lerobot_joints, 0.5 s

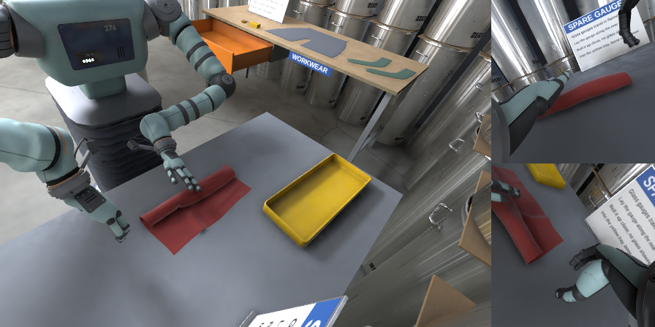R joints 91 68 -88 100 -125 57 -148, 582 -216 76, -10 -3 -99, 96 26 -10, 48, tips 13 9 104, 18 70 105, 3 70 105. L joints 64 27 -79 103 19 -95 147, 529 -39 5, 45 -35 -82, -89 -23 -40, 25, tips 47 -87 63, 23 -120 81, 3 -129 86. Torso joints 195. Base. Camera 928 -228 550, -45 55 -70, 69 72 12
{"right_j1.pos": 90.7, "right_j2.pos": 68.1, "right_j3.pos": -88.0, "right_j4.pos": 100.0, "right_j5.pos": -125.0, "right_j6.pos": 56.9, "right_j7.pos": -147.7, "right_grip.pos": 60, "right_thumb_x.pos": 12.6, "right_thumb_y.pos": 8.5, "right_thumb_z.pos": 104.2, "right_index_x.pos": 18.0, "right_index_y.pos": 69.5, "right_index_z.pos": 105.1, "right_middle_x.pos": 3.5, "right_middle_y.pos": 69.5, "right_middle_z.pos": 105.3, "left_j1.pos": 64.4, "left_j2.pos": 26.9, "left_j3.pos": -78.6, "left_j4.pos": 103.4, "left_j5.pos": 18.6, "left_j6.pos": -94.8, "left_j7.pos": 146.9, "left_grip.pos": 31, "left_thumb_x.pos": 46.7, "left_thumb_y.pos": -87.0, "left_thumb_z.pos": 62.5, "left_index_x.pos": 22.6, "left_index_y.pos": -120.0, "left_index_z.pos": 81.1, "left_middle_x.pos": 3.3, "left_middle_y.pos": -129.1, "left_middle_z.pos": 85.6, "t1.pos": 195.4, "forward.pos": 0.0, "left.pos": 0.0, "turn_left.pos": 0.0}

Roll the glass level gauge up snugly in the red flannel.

{"right_j1.pos": 90.6, "right_j2.pos": 68.0, "right_j3.pos": -88.0, "right_j4.pos": 99.8, "right_j5.pos": -125.0, "right_j6.pos": 56.8, "right_j7.pos": -147.8, "right_grip.pos": 61, "right_thumb_x.pos": 12.6, "right_thumb_y.pos": 8.2, "right_thumb_z.pos": 104.1, "right_index_x.pos": 18.1, "right_index_y.pos": 69.1, "right_index_z.pos": 105.2, "right_middle_x.pos": 3.5, "right_middle_y.pos": 69.5, "right_middle_z.pos": 105.1, "left_j1.pos": 62.6, "left_j2.pos": 26.4, "left_j3.pos": -79.0, "left_j4.pos": 105.2, "left_j5.pos": 17.8, "left_j6.pos": -97.4, "left_j7.pos": 147.9, "left_grip.pos": 30, "left_thumb_x.pos": 47.3, "left_thumb_y.pos": -86.5, "left_thumb_z.pos": 63.1, "left_index_x.pos": 22.7, "left_index_y.pos": -120.0, "left_index_z.pos": 81.1, "left_middle_x.pos": 2.9, "left_middle_y.pos": -128.3, "left_middle_z.pos": 85.6, "t1.pos": 195.9, "forward.pos": 0.0, "left.pos": 0.2, "turn_left.pos": 0.0}
